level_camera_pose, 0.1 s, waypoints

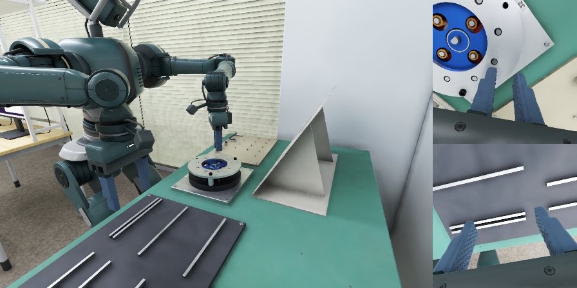R -182 250 401, 0 100 1, -46 1 -89, 71. L -3 278 724, 0 100 -1, -14 1 99, 21. Base. Camera 363, -1 35 94, 100 3 0
R454563350500600501454501411071 L499570431500600499486501599021 B500500500

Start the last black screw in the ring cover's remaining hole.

R455562350500600501454501411071 L501570441500600500443500582021
